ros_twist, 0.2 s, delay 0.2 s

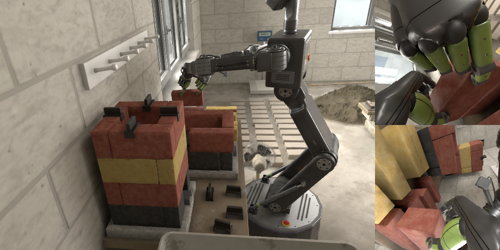R 554 -14 216, 57 20 -80, -31 95 2, 31, tips 15 15 124, 15 79 125, 7 44 65, -10 40 58, -21 40 53. L 652 20 213, 44 14 -89, -30 95 0, 31, tips 17 -16 125, 17 -79 126, 6 -44 66, -10 -40 59, -21 -39 54. Base. Camera -199 1495 813, 44 -78 -44, -89 -46 -7

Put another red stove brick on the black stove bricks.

right_twist: {linear: {x: 0.002, y: 0.000, z: -0.001}, angular: {x: 0.00, y: 0.00, z: 0.00}}
right_gripper: {position: 0.016}
right_thumb: {thumb_x: 0.000, thumb_y: 0.000, thumb_z: 0.000}
right_index: {index_x: 0.000, index_y: 0.000, index_z: 0.000}
right_middle: {middle_x: 0.000, middle_y: 0.005, middle_z: -0.007}
right_ring: {ring_x: -0.005, ring_y: 0.004, ring_z: -0.002}
right_little: {little_x: 0.000, little_y: 0.000, little_z: 0.000}
left_twist: {linear: {x: 0.002, y: 0.000, z: -0.002}, angular: {x: 0.00, y: 0.00, z: 0.00}}
left_gripper: {position: 0.016}
left_thumb: {thumb_x: 0.000, thumb_y: 0.000, thumb_z: 0.000}
left_index: {index_x: 0.000, index_y: 0.000, index_z: 0.000}
left_middle: {middle_x: 0.000, middle_y: -0.005, middle_z: -0.003}
left_ring: {ring_x: 0.000, ring_y: 0.000, ring_z: 0.000}
left_little: {little_x: 0.000, little_y: 0.000, little_z: 0.000}
cmd_vel: {linear: {x: 0.000, y: 0.000}, angular: {z: 0.00}}
